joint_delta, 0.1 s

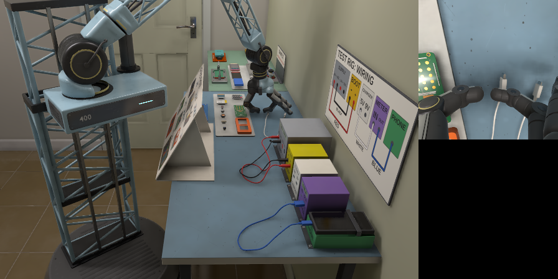R joints -80 49 4 99 -4 22 41, 155 729 14, 0 17 -99, 71 69 12, 10, tips 0 -20 157, 30 121 160, 0 14 159, -30 123 159. Torso joints 571. Base. Camera 1170 -339 683, -70 53 -49, 60 80 1

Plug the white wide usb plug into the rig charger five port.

R511512505480498510489501t500502501i500505496m500503502r500502498 B500500500
